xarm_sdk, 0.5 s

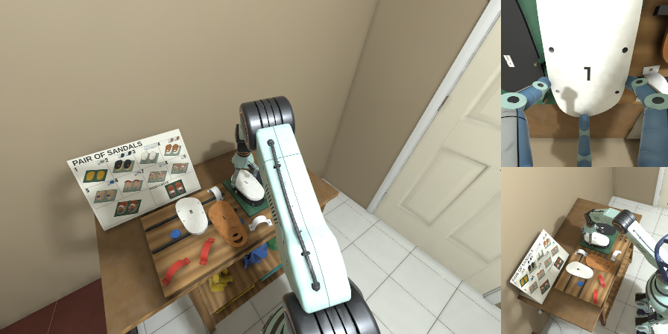R 485 -398 80, 17 -6 -98, 75 66 9, 96, tips 0 -63 148, 60 37 146, -30 17 147. Base. Camera 23 143 737, 46 -61 -65, -80 -60 0
arm.set_servo_cartesian([484.9, -397.7, 80.5, 175.0, 8.9, 130.4])
arm.set_gripper_position(572)
arm.move_thumb(0.0, -62.9, 147.8)
arm.move_index(60.0, 37.0, 146.5)
arm.move_middle(-29.7, 16.8, 146.5)
base.move(0.0, 0.0, 0.0)

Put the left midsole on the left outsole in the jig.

arm.set_servo_cartesian([484.8, -395.7, 57.6, 176.1, 9.8, 130.5])
arm.set_gripper_position(481)
arm.move_thumb(0.0, -59.8, 148.2)
arm.move_index(56.0, 32.9, 147.6)
arm.move_middle(-29.4, 16.6, 146.5)
base.move(0.0, 0.1, 0.0)
